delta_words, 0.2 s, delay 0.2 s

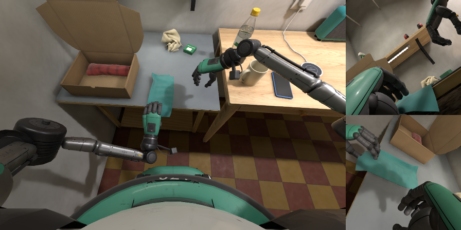R 132 462 394, -1 100 1, -94 -1 34, 24, tips 15 27 124, 21 67 125, 4 66 125, -13 67 122, -28 69 110. L -64 541 309, 9 43 90, -5 90 -43, 29, tips 15 -23 124, 21 -67 125, 4 -68 125, -13 -67 122, -27 -70 109. Base. Head 0 55. Camera 542, 0 89 46, 100 0 0

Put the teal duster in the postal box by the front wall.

R open 1t500500500i500501499m500500500r500500501l500500500 L up 1 near 4 close 13t500494500i500508500m500508500r500508500l500508500
